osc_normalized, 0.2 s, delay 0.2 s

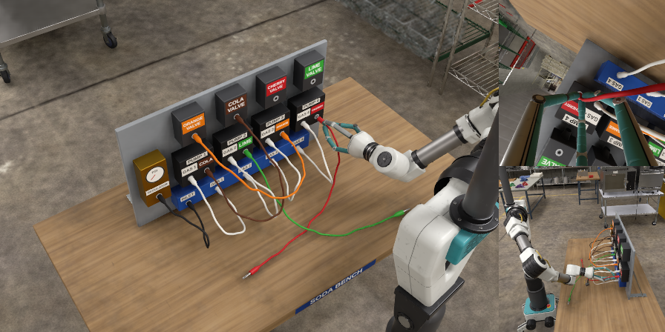R 629 -375 168, 96 -14 -24, 14 99 0, 6, tips 0 -12 200, 7 3 201, -8 4 199. Base. Camera -272 755 1492, 51 -45 -73, -67 -74 -1

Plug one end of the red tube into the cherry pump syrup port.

[0.000, 0.000, 0.000, 0.000, 0.000, 0.000, 1.00, 0.000, 0.034, -0.020, -0.061, -0.034, -0.028, 0.076, -0.044, -0.027, 0.000, 0.000, 0.000]
